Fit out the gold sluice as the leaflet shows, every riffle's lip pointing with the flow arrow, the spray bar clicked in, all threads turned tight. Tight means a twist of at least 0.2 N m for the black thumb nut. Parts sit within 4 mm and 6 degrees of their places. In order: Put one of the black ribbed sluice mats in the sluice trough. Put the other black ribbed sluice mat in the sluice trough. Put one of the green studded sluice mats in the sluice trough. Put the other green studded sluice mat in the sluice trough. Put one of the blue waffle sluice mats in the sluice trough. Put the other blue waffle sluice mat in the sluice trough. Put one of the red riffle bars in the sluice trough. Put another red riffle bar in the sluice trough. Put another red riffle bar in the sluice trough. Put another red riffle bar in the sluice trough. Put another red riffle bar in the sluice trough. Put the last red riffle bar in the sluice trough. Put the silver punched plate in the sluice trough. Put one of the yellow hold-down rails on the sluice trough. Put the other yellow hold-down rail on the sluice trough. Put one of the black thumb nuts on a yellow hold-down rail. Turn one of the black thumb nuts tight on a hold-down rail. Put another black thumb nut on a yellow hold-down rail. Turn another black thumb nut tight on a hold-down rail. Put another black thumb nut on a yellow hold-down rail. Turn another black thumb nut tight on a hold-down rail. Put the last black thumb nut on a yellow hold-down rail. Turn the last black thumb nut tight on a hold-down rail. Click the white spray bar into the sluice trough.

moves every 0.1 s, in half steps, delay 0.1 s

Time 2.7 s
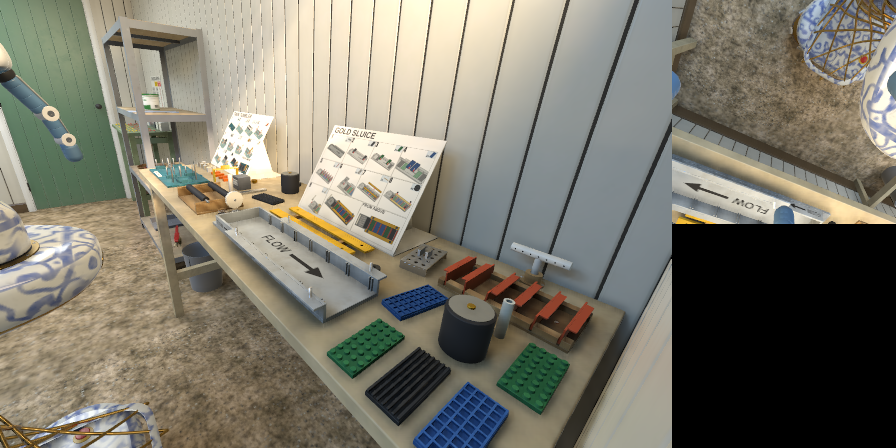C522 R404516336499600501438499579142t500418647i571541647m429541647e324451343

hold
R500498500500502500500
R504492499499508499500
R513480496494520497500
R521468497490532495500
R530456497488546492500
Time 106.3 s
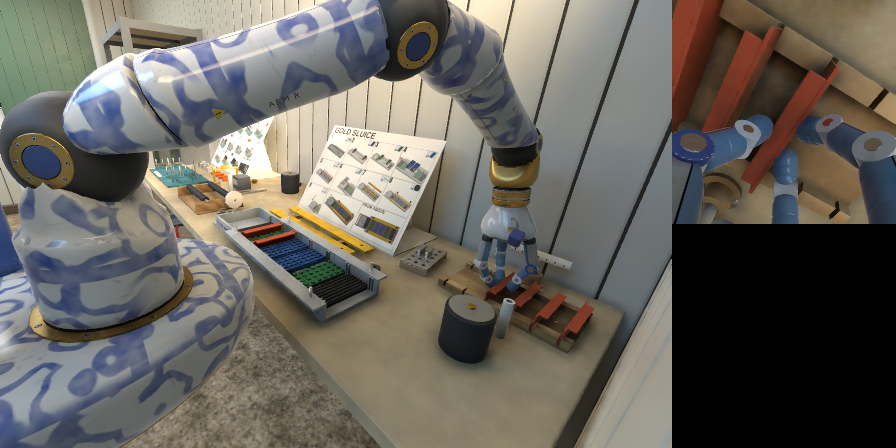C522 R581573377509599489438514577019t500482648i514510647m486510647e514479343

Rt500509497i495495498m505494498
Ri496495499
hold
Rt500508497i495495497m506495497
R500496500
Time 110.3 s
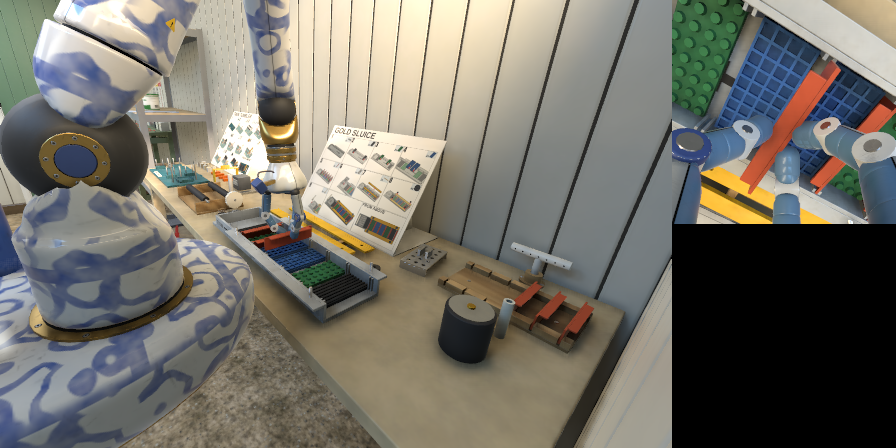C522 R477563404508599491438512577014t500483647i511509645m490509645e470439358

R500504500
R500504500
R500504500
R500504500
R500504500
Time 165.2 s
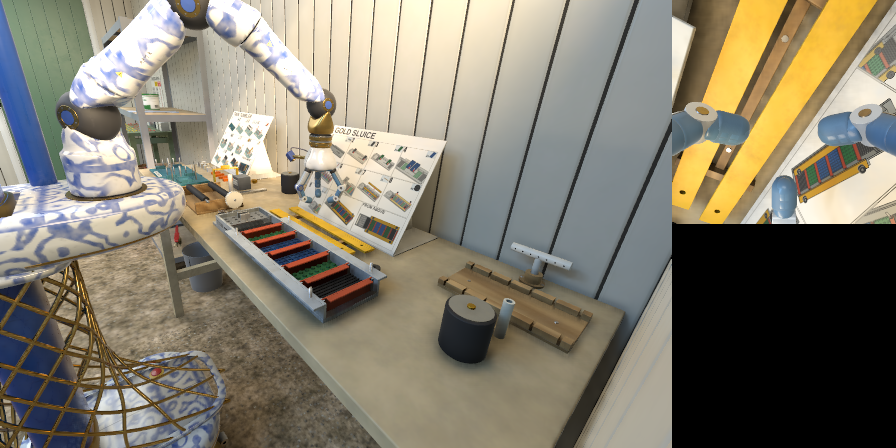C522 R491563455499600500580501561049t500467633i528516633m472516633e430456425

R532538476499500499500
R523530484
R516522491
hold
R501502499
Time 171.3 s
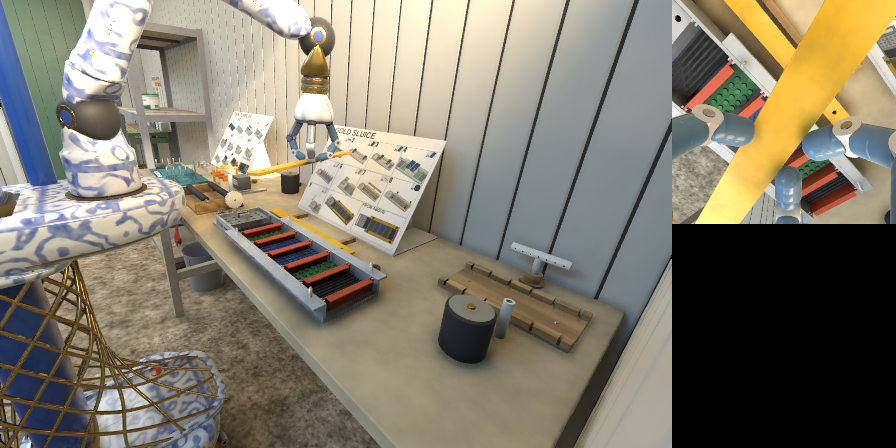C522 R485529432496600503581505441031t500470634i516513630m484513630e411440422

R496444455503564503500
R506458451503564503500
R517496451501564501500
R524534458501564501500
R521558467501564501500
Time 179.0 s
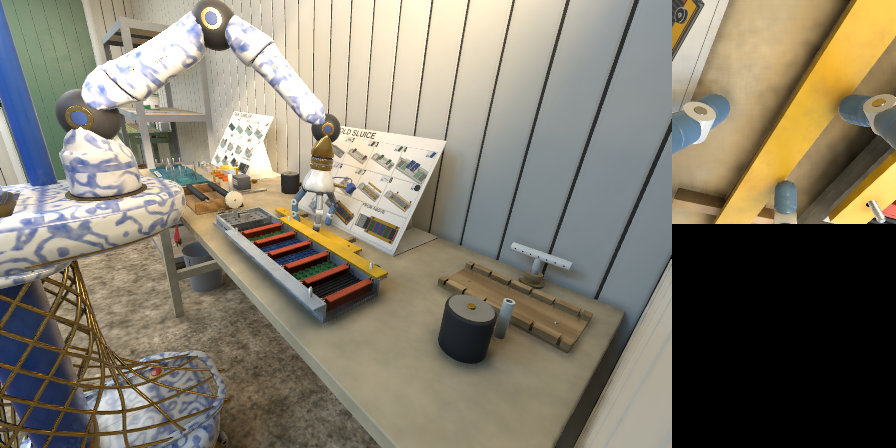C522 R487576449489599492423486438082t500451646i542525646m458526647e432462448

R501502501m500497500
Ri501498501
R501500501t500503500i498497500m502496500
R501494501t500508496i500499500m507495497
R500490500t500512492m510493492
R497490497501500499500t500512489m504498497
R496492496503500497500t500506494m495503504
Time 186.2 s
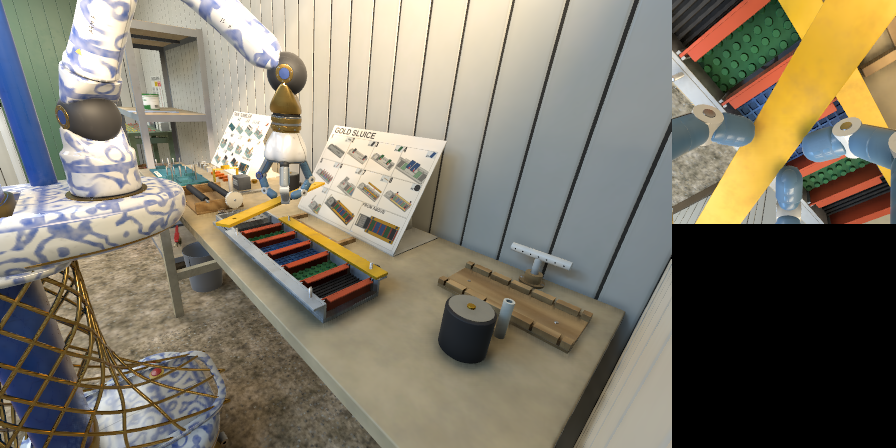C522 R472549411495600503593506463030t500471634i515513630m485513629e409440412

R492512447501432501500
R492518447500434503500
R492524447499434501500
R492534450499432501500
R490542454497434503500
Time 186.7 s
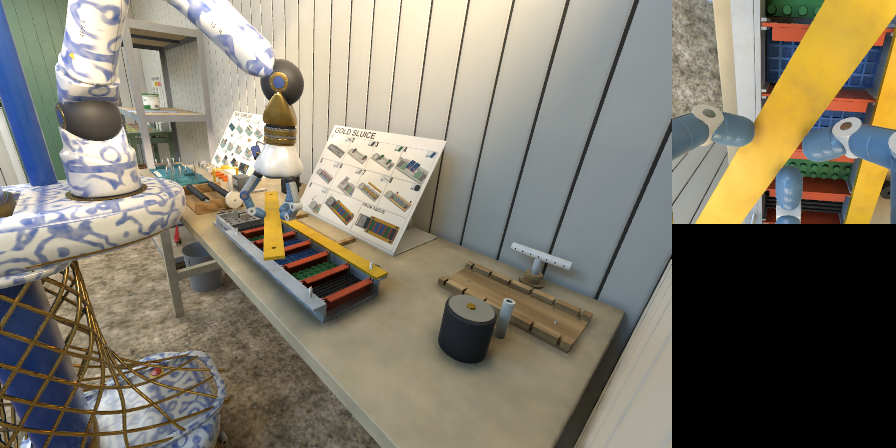C522 R470554397492600500596507526030t500471634i515513630m485513629e409444402

R492544461497442503500
R493542471499454501500
R494526484500472500500
hold
hold
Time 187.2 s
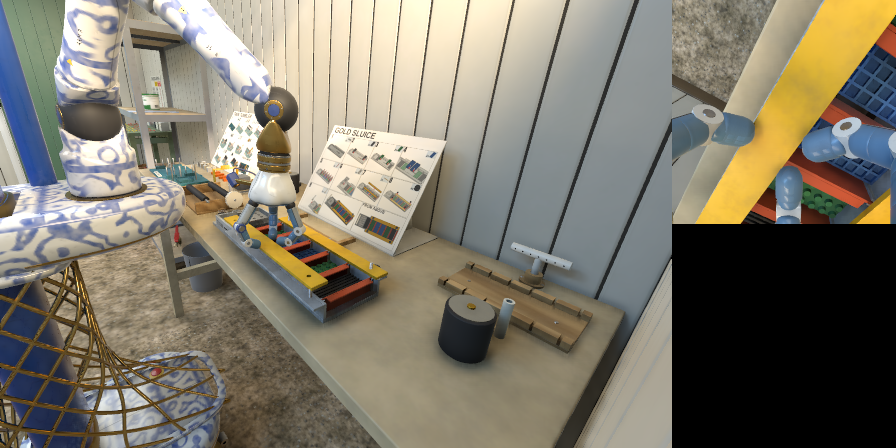C522 R468564389492600496577509563030t500471634i515513630m485513629e412449395

R500498500
hold
hold
R502502496495500507500
R503506494494500511500
R506506497495500507500e514514498
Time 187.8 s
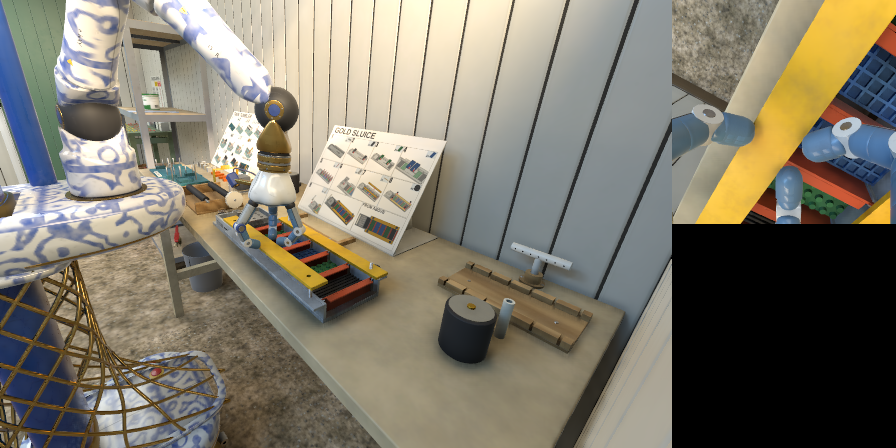C522 R468564388490599495577511563030t500471634i515513630m485513629e413450395

hold
hold
hold
R499500501
R499502501
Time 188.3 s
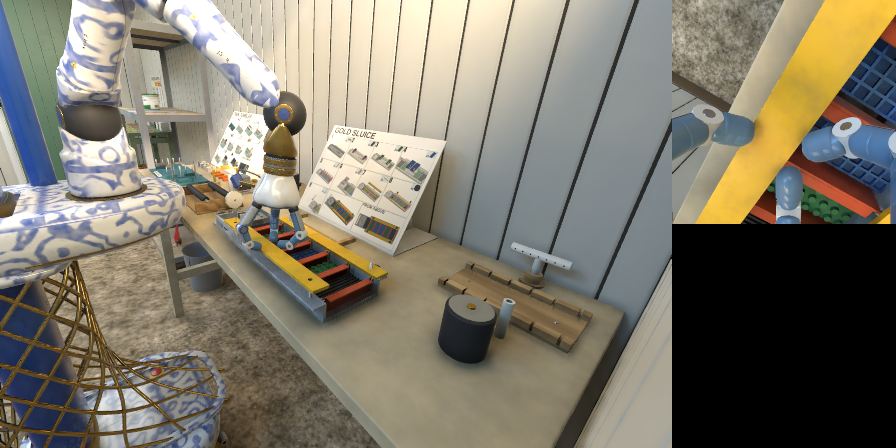C522 R469565388487599493577514562030t500471634i515513630m485513629e415451395

R500504500
R500504500
R500504500
R500504500
R500504500
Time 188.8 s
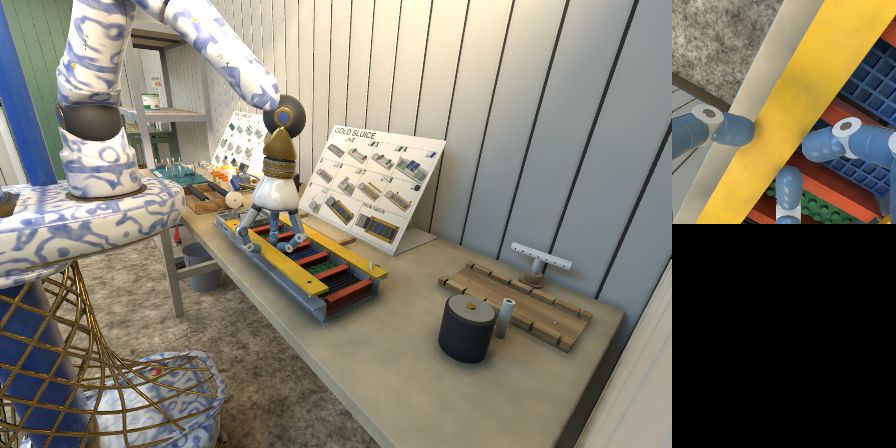C522 R468567388487599493577514562030t500471634i515513630m485513629e415452395

R500504500
R500504500
R500504500
hold
hold
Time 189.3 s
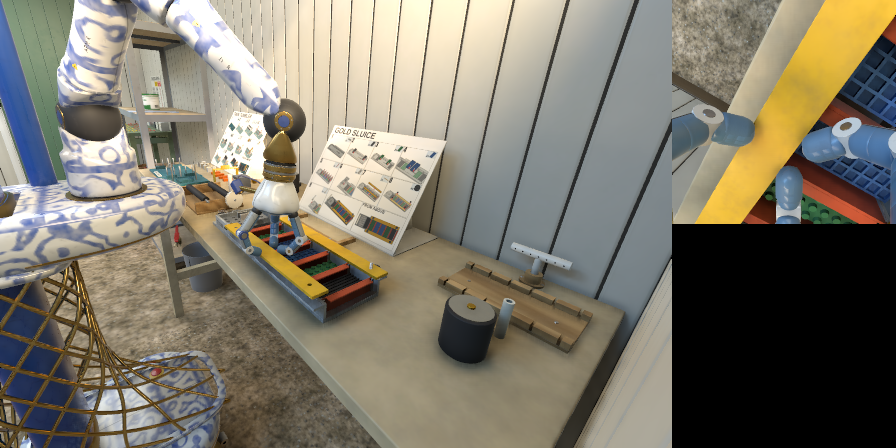C522 R468568388487599493577514562030t500471634i515513630m485513629e416453395

hold
R500492500
R500486500
R500482500
R500484500
R500490500
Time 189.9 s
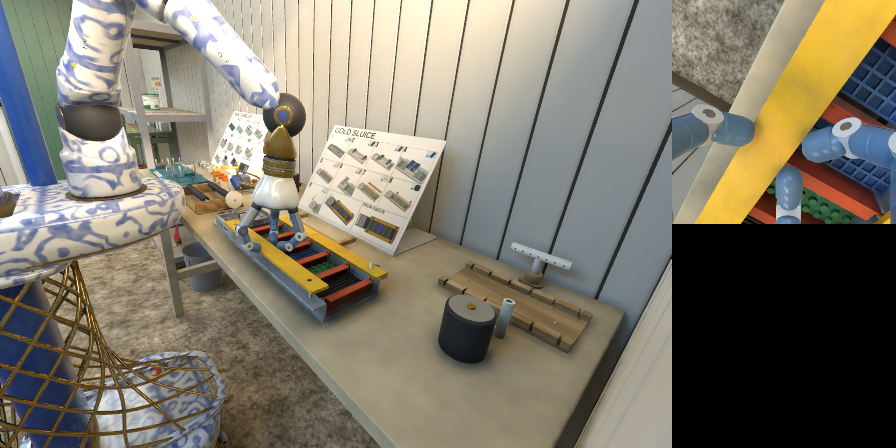C522 R468565388487599493577514562030t500471634i515513630m485513629e415452395

hold
hold
R500502500501500501500
R500504500
R500506500501500501500
R499506501
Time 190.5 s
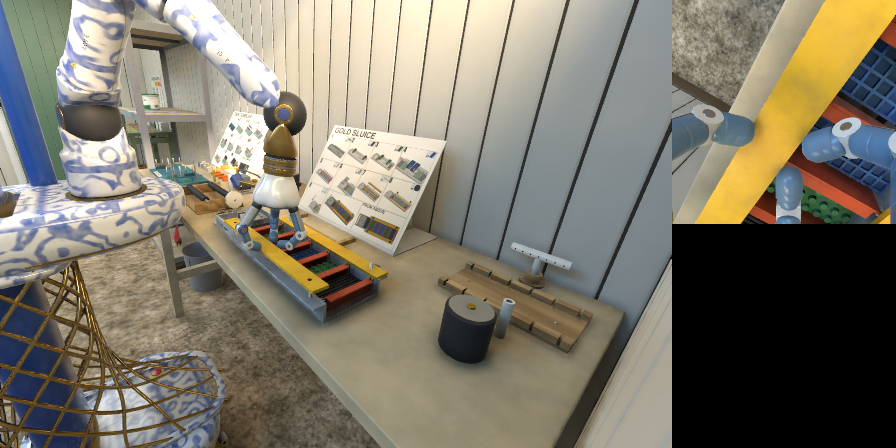C522 R469565388487599493577514563030t500471634i515513630m485513629e415452395

R499504501
R499504501
R500504500
R500504500
R500504500
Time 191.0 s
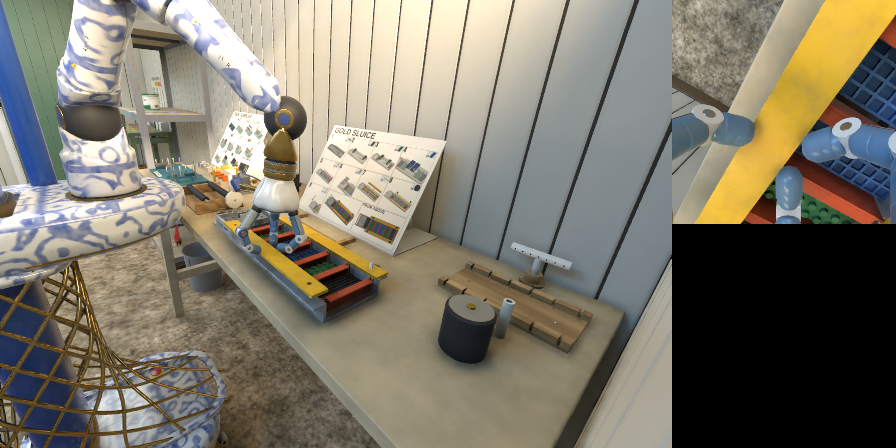C522 R468567388486599494577515563030t500471634i515513629m485513629e416453394

R500504500
R500504500
hold
hold
hold
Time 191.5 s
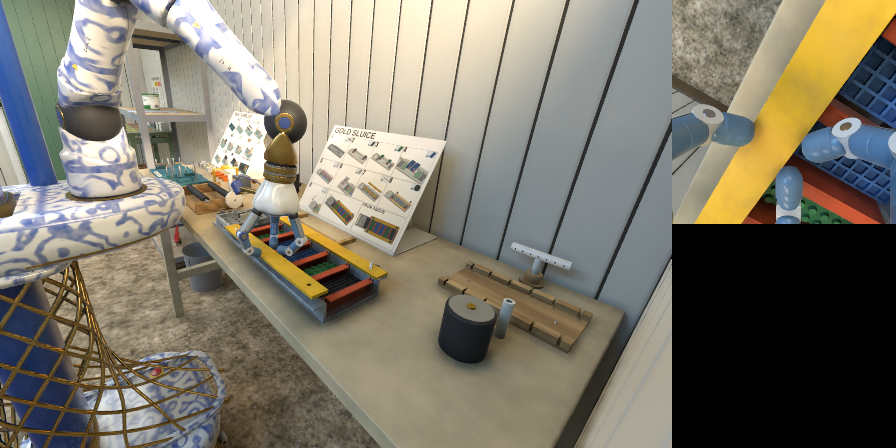C522 R468568388486599494577514563030t500471634i515513630m485513629e416453394

R500490500
R500484500
R500482500
R500484500
R500490500
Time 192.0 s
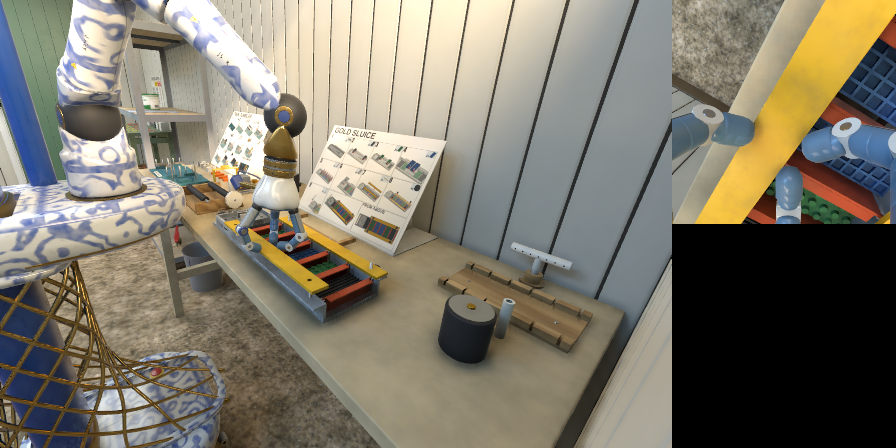C522 R468565388486599494577514563030t500471634i515513629m485513629e415452395

hold
R500498500
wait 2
R500502500501500501500
R500504500503500503500
R500506500
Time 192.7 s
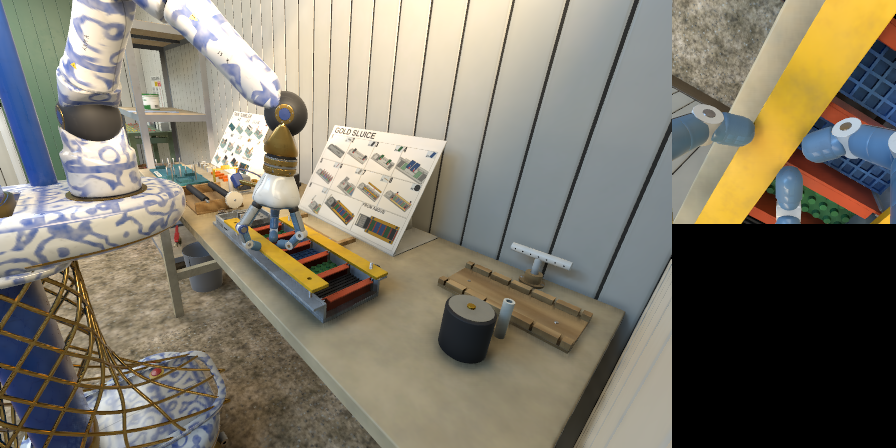C522 R468565388486599495576515563030t500471634i515513629m485513629e415452395

R499504501
R499504501
R500504500
R501504499
R500504500
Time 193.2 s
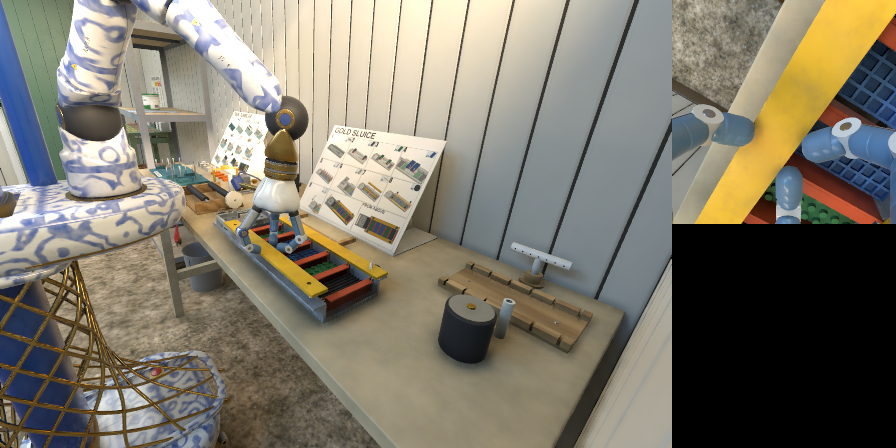C522 R468567388485599495576515563030t500471634i515513629m485513629e416453394

R500504500
R500504500
hold
R499500501
hold
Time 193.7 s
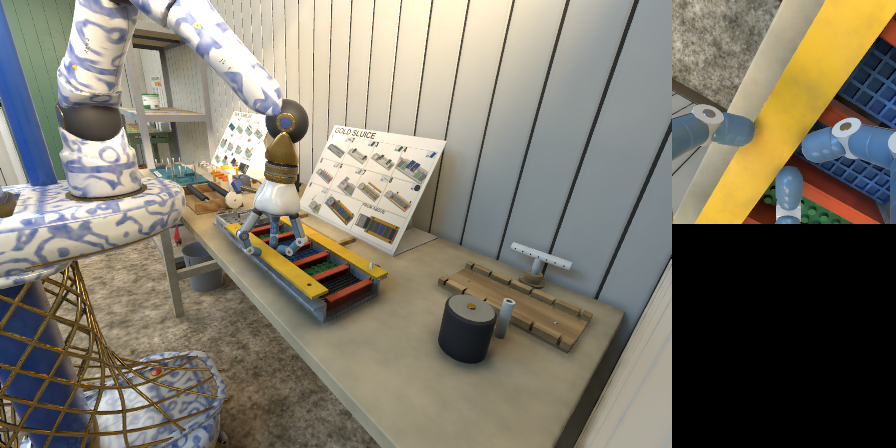C522 R468568388485599495576515563030t500471634i515513629m485513629e416454394

hold
R500492500
R500486500
R500482500
R500484500
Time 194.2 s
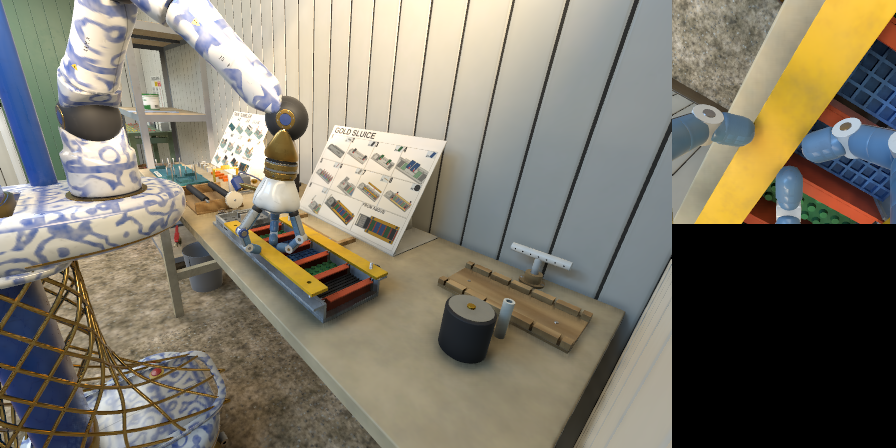C522 R468566388485599495576515563030t500471634i515513629m485513629e416453394

R500490500
hold
R500498500
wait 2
R500502500501500501500
R500504500
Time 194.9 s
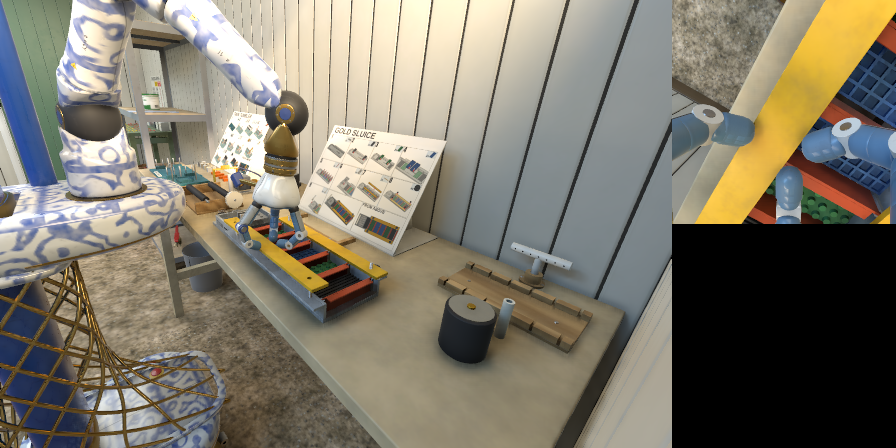C522 R468565388485599495576515563030t500471634i515513629m485513629e415452395

R501506499
R500504500
R500504500
R500504500
R500504500
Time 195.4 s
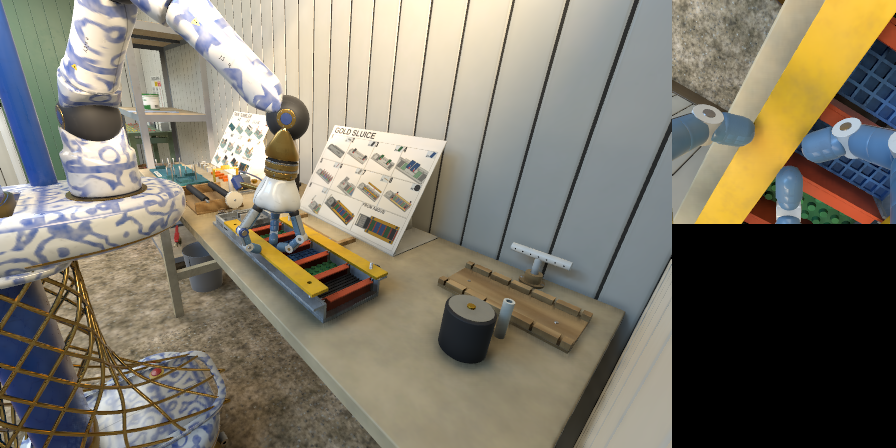C522 R468567388484599496576515563030t500471634i515513629m485513629e416453394

R500504500
R500504500
R501504501
R499504501
hold
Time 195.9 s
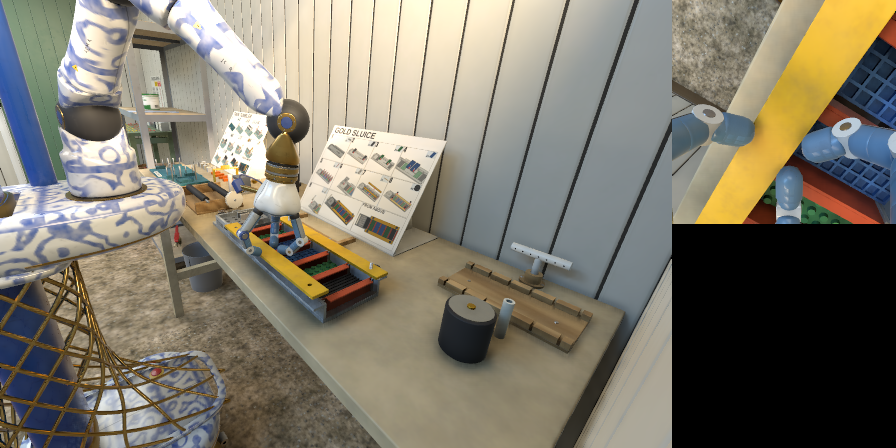C522 R469568388485599496576515563030t500471634i515513629m485513629e417454394

R500498500
hold
R500500500
R500508500
R500516500
R500516500
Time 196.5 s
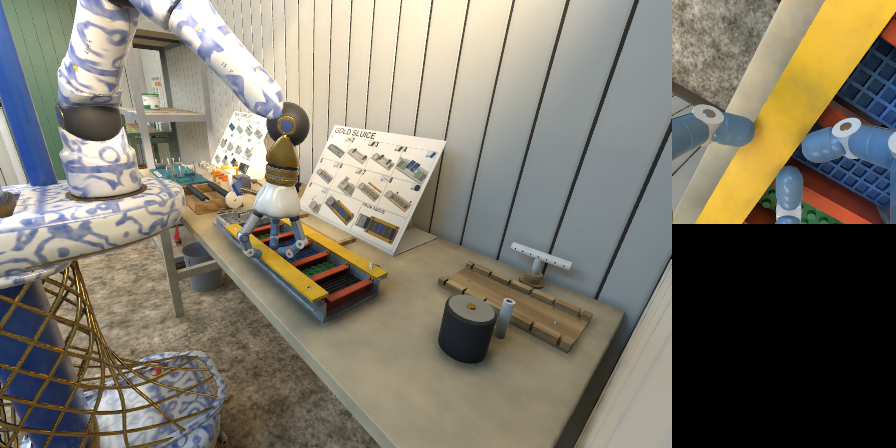C522 R469570388485599496576515563030t500471634i515513629m485513629e417454394

R500512500t500510495i498496498m502496499
Rt500507496i501498499m498498500
Rt500501499i507501502m493501503
Rt500497500i512504503m488504503
Rt500497498i512504503m488503503
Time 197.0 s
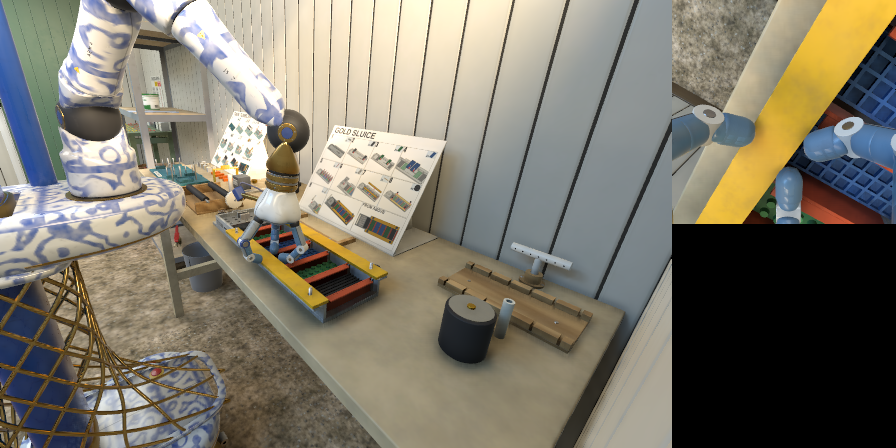C522 R469572388485599496576515563034t500471634i518514630m481514630e418456393

Rt500497499i508502502
Rt500499499i503500501m497500501
hold
hold
R498472515e486484502
R499448537501500499500
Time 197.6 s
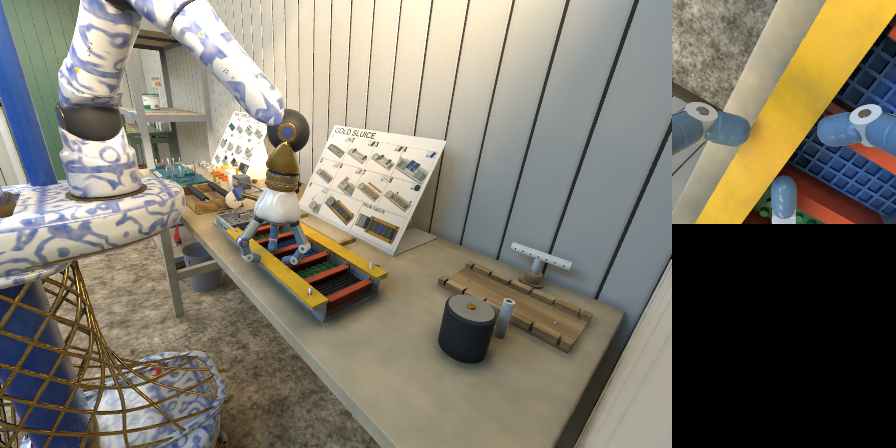C522 R469572388485599496576515563048t500468633i528516633m473516632e418456393

R497450571503502497500
R498464595503502497500
R499482566
R499494525
hold
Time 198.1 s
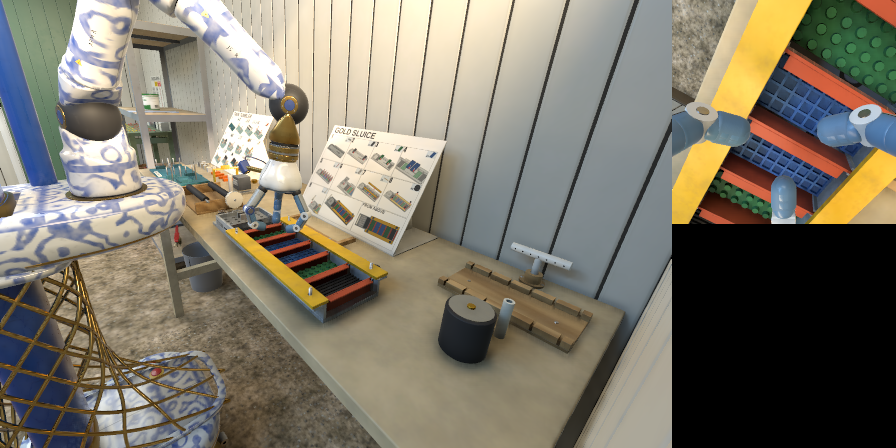C522 R468562405487599496577513562048t500468632i528516633m472516633e414448401

hold
Rt500498502i502501502m498501502
Rt500488509i511506509m489507509
Rt500471515i527515515m474516515
Rt500461512i535520512m465520512
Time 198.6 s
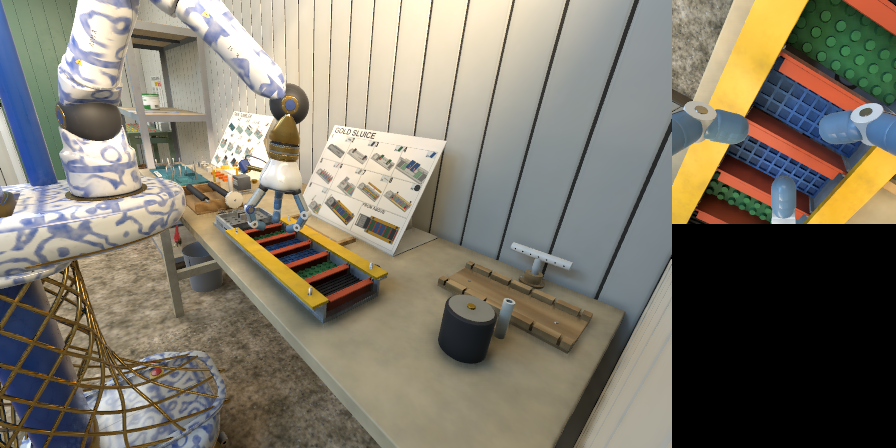C522 R468562405486599497577513562055t500464636i531518636m469518636e414448401

Rt500464504i530518504m470517504
Ri518510499m482510499
hold
hold
hold
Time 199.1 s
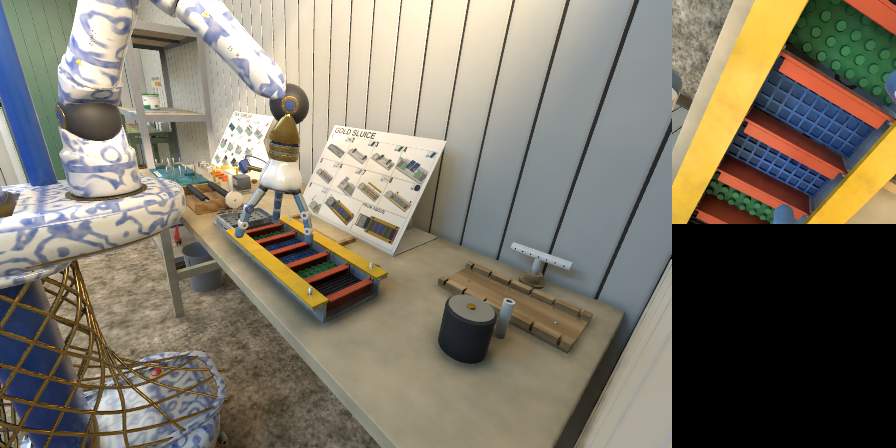C522 R468562405486599497577512562142t500419647i571541647m430541647e414448401

R499492514t500510500i495497500m505497500
R499486534501500499500t500513500i490495500m510494500
R499476558500500497500t500511499i491495499m509495499
R499468575500502497500t500507499i492495499m509495499
R498466589503502497500t500505500i491495500m509495500
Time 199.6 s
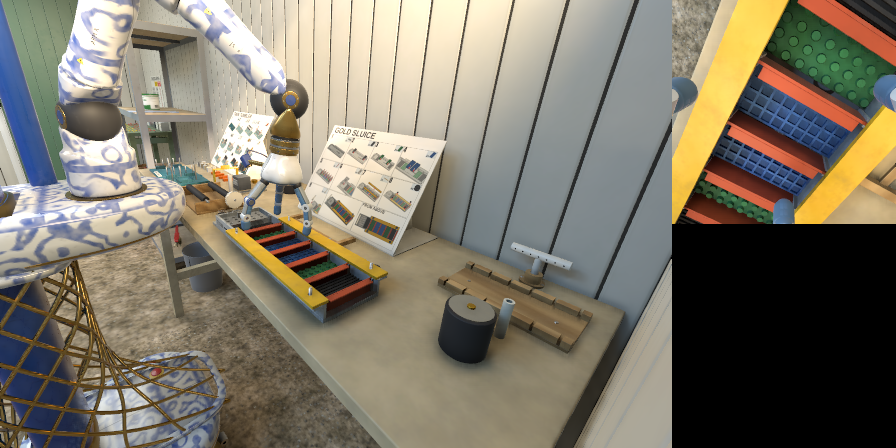C522 R468559412487599497577511562125t500431647i562536647m438536647e413446404

R498466595503500497500t500505500i490494500m510494500
R498466595503500497500t500505500i490494500m511494500
R498468595503502497500t500506500i490495500m510494500
R496472596504502496500t500507500i490494500m510494500e496490531
R496474596503502494500t500508500i490494500m510494500e497494530
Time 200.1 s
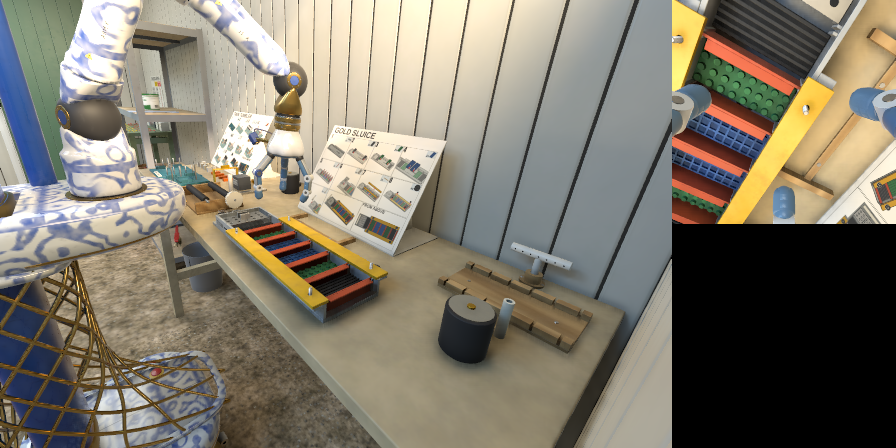C522 R467550437490600499578508562098t500439647i548528647m453527647e411441415

R498476598503502494500t500508500i490494500m510494500
R498480600504502496500t500509500i490494500m510494500
R498484600504502496500t500508500i489494500m510494500
R496486599503502494500t500511500i489494500m511494500
R496488599503502494500t500512500i490494500m509495500
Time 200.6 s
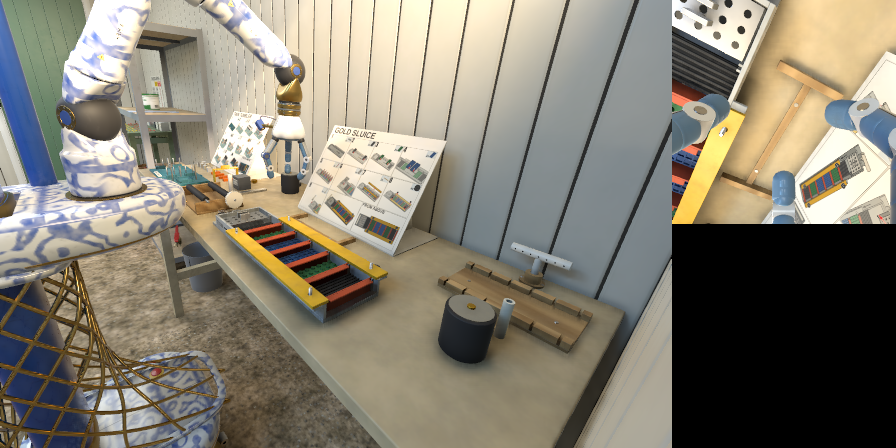C522 R467544464495600501580503560066t500452647i533519647m468519647e412440425

R496492599503500494500t500512500i495497500m505497500
R496496599503500494500t500512500i496498500m503498500
R496500599504502496500t500501500i497498499m503498499
R496502602504502496500t500504498i492495497m508495497
R496504602503502494500t500505500i499500500m501500500e522524548
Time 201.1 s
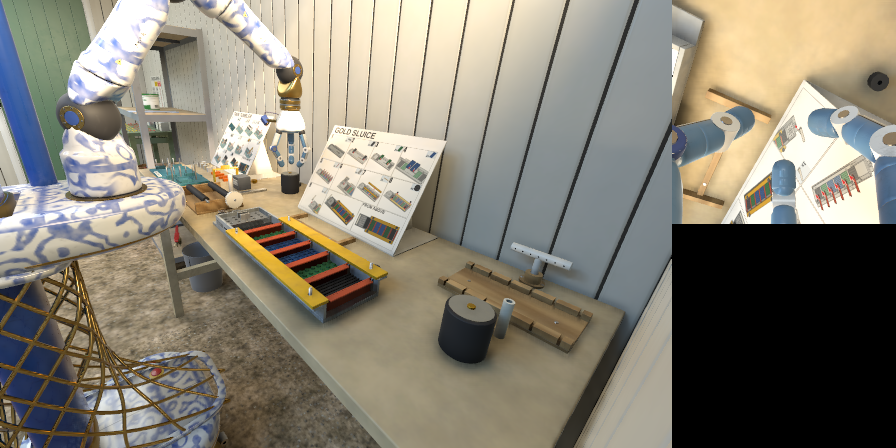C522 R466542491499600503581499559041t500469647i523513647m477513647e416443437

R495506600503502494500t500504499i497499499m502499499
R495506597503502494500t500507498i493496497m507496497
R496508599505502493500t500501501i503502501m497502501
R498510600505502493500i505503502
R496512599503500494500
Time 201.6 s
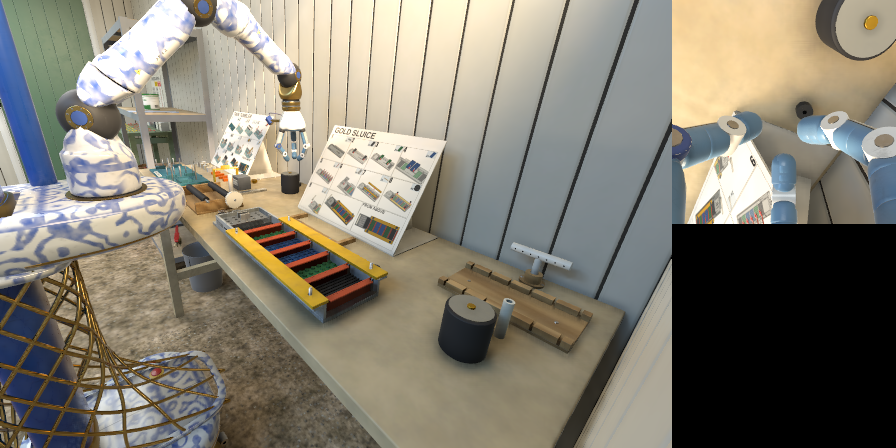C522 R465544518504600505582494557027t500475645i517510644m483510644e421451453

R496516596503500494500
R496518599503502494500
R496520599503502494500
R496524596503500494500
R498530592503500494500
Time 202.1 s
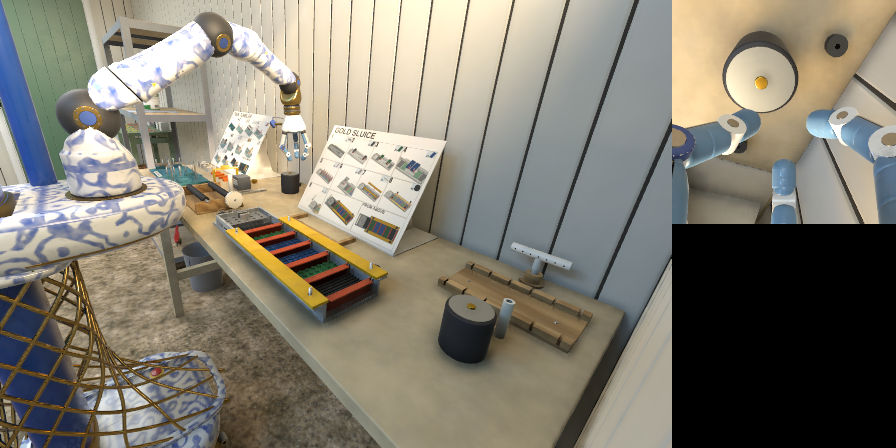C522 R464548545508600506582490556037t500473647i523513647m477513646e422465473

R498544583503502494500
R497558568503500494500
R500568538502500496500
R502570511
R504554499
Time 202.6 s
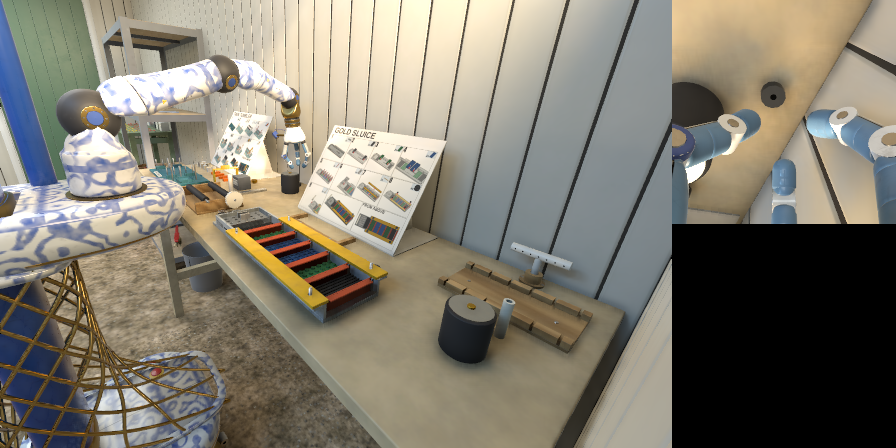C522 R463561565511599507582487555037t500473647i523513647m477513646e419485490

R503532497
R500514500
hold
hold
R501500499
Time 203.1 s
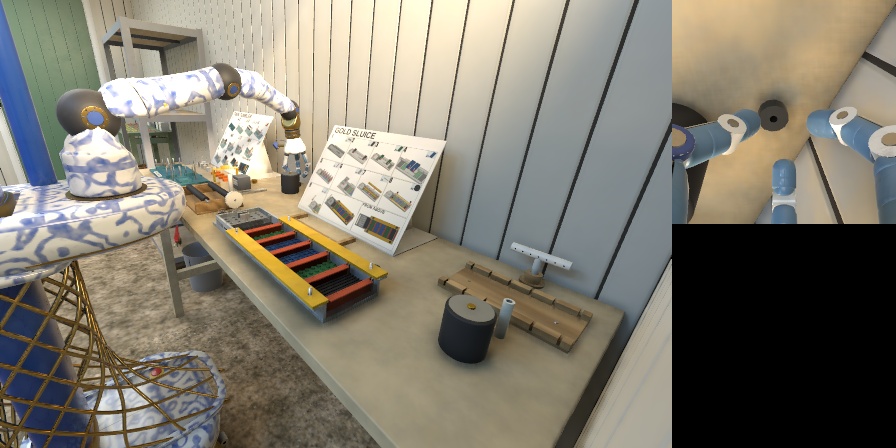C522 R463570565511599508582487555037t500473647i523513647m477513646e419488491

hold
hold
R497516494500494500500
R499534490500490500500e513506488
R500538492
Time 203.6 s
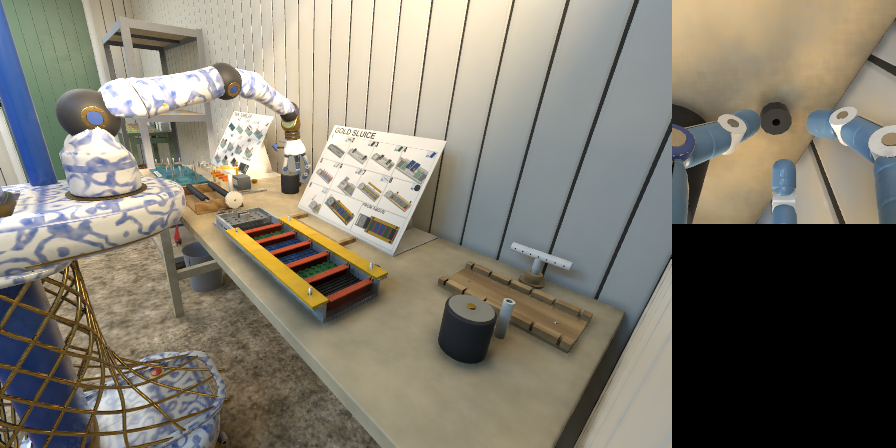C522 R463572564511599508581486557037t500473647i523513647m477513646e420488490

R500534497500498500500
R500520500
hold
hold
Rt500504500i497498500m502499500
Rt500509500i493496500m507496500
